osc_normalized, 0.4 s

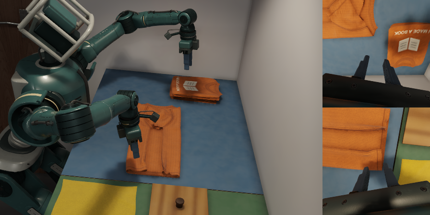R 352 -150 886, 16 4 -99, 33 -94 1, 34. L 523 321 1014, 12 -3 -99, 27 96 0, 35. Base. Camera 445 -1215 1708, -1 86 -51, 100 6 8

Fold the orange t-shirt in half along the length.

[-0.008, 0.000, -0.037, 0.005, -0.006, -0.068, 0.37, -0.004, -0.057, -0.010, 0.001, -0.001, -0.082, 0.36, 0.000, 0.000, 0.000]
